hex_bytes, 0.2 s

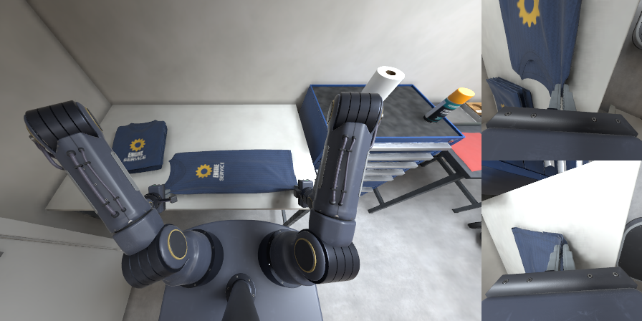R 273 728 308, -2 81 58, 3 58 -81, 5. L -350 728 285, -2 81 58, 3 58 -81, 4. Base. Head 0 57. Camera 1587, 0 84 54, 100 0 0

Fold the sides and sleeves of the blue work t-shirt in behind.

7F983F8208097FB7F5F5A7FB84381E80B801800FE4800800800800800
